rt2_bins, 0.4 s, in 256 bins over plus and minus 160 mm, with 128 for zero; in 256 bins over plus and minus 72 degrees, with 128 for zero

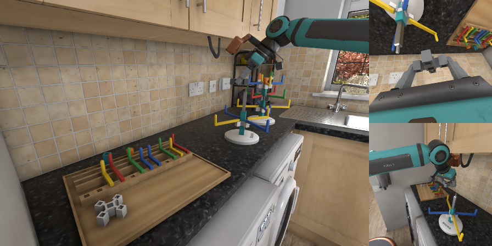R 715 129 297, 46 39 -80, -64 77 0, 77. Base. Camera 132 698 363, 85 -43 -31, -46 -89 -2

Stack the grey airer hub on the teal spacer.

0 141 92 125 128 128 127 100 128 128 128
